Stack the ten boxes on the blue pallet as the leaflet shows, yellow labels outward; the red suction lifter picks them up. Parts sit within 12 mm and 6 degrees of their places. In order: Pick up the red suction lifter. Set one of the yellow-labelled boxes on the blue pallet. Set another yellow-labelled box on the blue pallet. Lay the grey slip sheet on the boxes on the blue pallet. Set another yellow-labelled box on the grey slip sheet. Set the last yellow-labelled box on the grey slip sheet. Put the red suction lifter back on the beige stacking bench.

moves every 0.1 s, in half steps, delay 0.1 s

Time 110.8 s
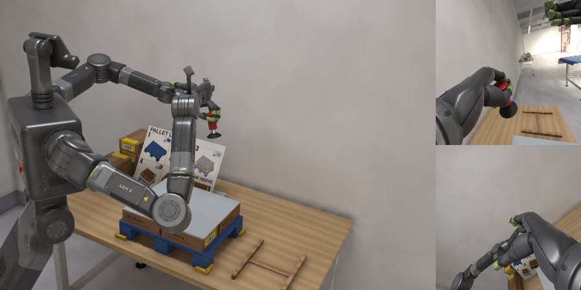C525 R485614612452503588588502548096t515488623i521606624m504606625r487607622l472604602e481670504 L504661652551566444419558495000t522443615i523435623m506430624r490472583l482468568e387633702

L511502608494466496500
L503510609496468500500
L492516610497470504500
L485522609496474506500
L475524607497476508500
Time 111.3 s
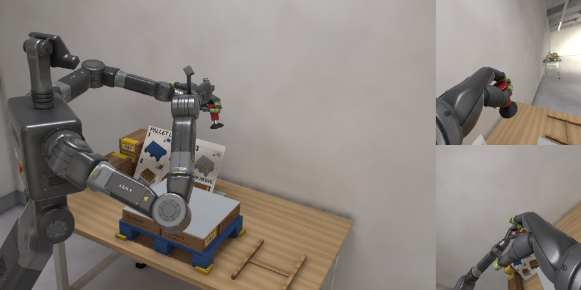C525 R485614612452503588588502548096t515488623i521606624m504606625r487607622l472604602e481670504 L505664680564564457423557471000t522443615i523435623m506429624r490472583l482468568e379638707

L469526603495478509500
L461528600495480509500
L456530600495482509500
L449528597498484510500
L445528594498486510500
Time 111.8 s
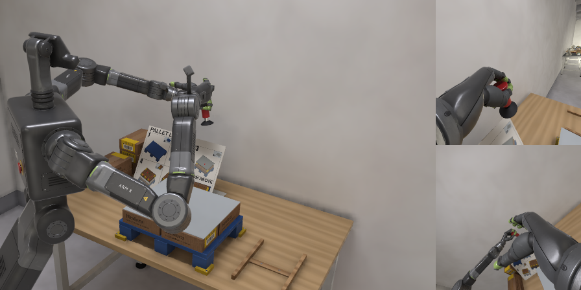C525 R485614612452503588588502548096t515488623i521606624m504606625r487607622l472604602e481670504 L494672706565568466425550456000t522443615i523435623m506429624r490472583l482468568e368637710

L439524591497486508500
L436524590497486508500
L431520588497488508500
L427516585497490508500
L424512582498490505500
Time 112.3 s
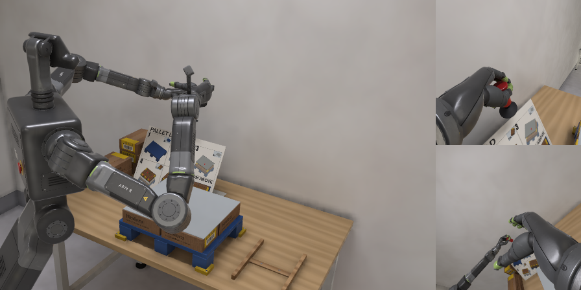C525 R485614612452503588588502548096t515488623i521606624m504606625r487607622l472604602e481670504 L477678728564571471427543447000t522443615i523435623m506429624r490472583l482468568e357633711

L422508579500488504500e449500504
L419504578502488504500
L417500577502488504500
L415496573504490503500e442508499
L414490571504490503500e439514498
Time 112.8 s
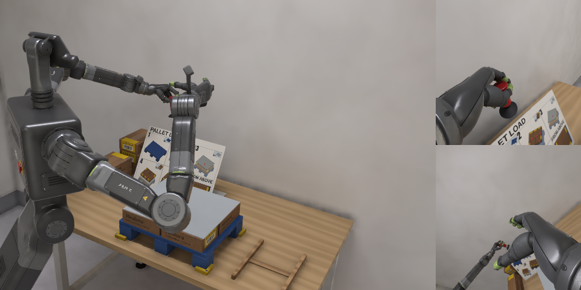C525 R485614612452503588588502548096t515488623i521606624m504606625r487607622l472604602e481670504 L456680748565573477432542440000t522443615i523435623m506429624r490472583l482468568e342634711

L413482570505488502500e438512494
L412476566506488504500e439514493
L410472562508488503500e438520491
L409464560510488502500e440524491
L412458557510488502500e440528486
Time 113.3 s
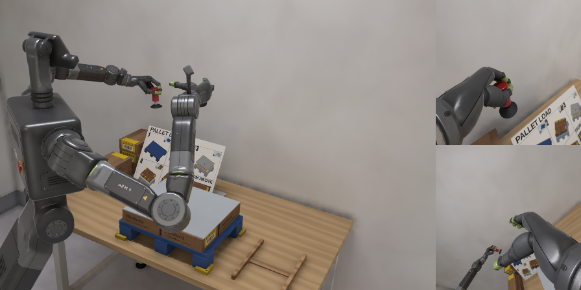C525 R485614612452503588588502548096t515488623i521606624m504606625r487607622l472604602e481670504 L433675765565575488437544435000t522443615i523435623m506429624r490472583l482468568e327638708

L415456553510488502500e448532487
L426480546512488501500e456534487
L438514538510490502500e464532490
L463560520507494501500e482526495
L486590507e498516501
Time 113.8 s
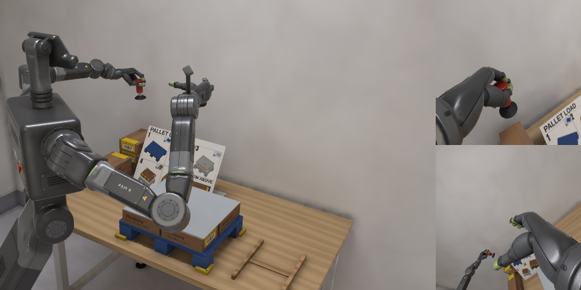C525 R485613612452503588588502548096t515488623i521606624m504606625r487607622l472604602e481670504 L416675776564577500443548434000t522443615i523435623m506429624r490472583l482468568e317646705

Re499500503 L499608498e513514505
L501608497
L500618496
L496624497
L499598498
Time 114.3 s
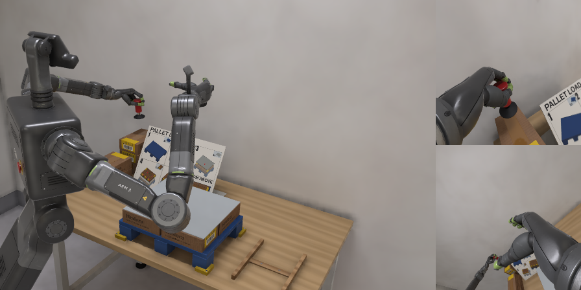C525 R485614612452503588588502548096t515488623i521606624m504606625r487607622l472604602e481670504 L416703776564576500443548434000t522443615i523435623m506429624r490472583l482468568e323651707

L499574498
L498540496
hold
hold
hold
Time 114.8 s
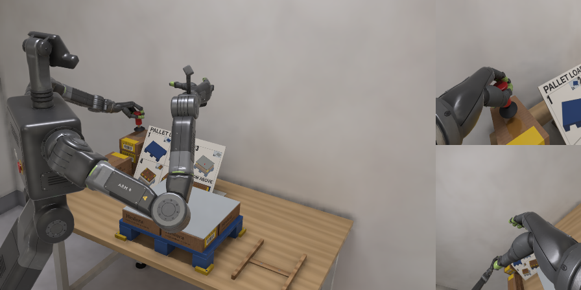C525 R485613612452503588588502548096t515488623i521606624m504606625r487607622l472604602e481670504 L416713776565576500443549434000t522443615i523435623m506429624r490472583l482468568e326654708

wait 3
L503496496
hold
L502496495
hold
hold
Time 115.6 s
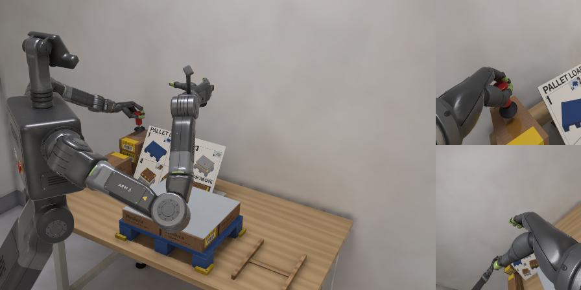C525 R485613612452503588588502548096t515488623i521606624m504606625r487607622l472604602e481670504 L416713775564576500443548434000t522443615i523435623m506429624r490472583l482468568e326654708

hold
L502494499497492504500
L507490501494482505500
L511486504491474509500t496479484r501497503
L512486503491470509500t495479483r501495504
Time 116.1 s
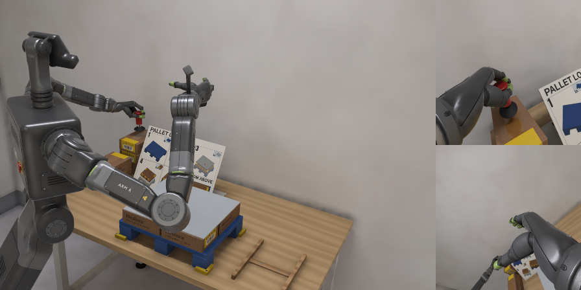C525 R485613612452503588588502548096t515488623i521606624m504606625r487607622l472604602e481670504 L417712776562579504449544426000t522442615i523435623m506429624r491472582l482468568e325653708

L510488502493470508500t494479483r501493506
L508492498494472507500t493479483
L506492499497472508500t492479483r498494510
L507494501499470507500r496494511
L509494500500466504500e510518502
